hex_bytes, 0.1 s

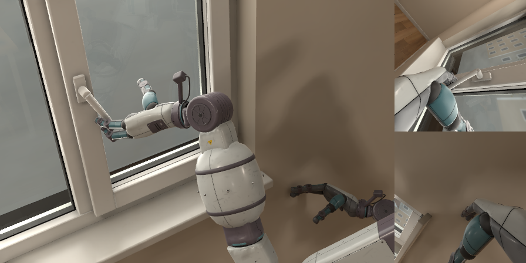R 298 1105 1229, -94 5 -33, -33 -5 94, 119, tips 21 -14 152, 30 130 154, 6 130 155. L -216 588 1056, -54 0 84, 74 -48 47, 116, tips 22 7 153, 29 -133 151, 5 -125 154. Camera 1999, -3 54 84, 100 6 0

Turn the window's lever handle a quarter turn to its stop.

7F48007FB80080080000080080080080080080080080080084B8547F97EF7F97172DD8008008007F981F805802810804
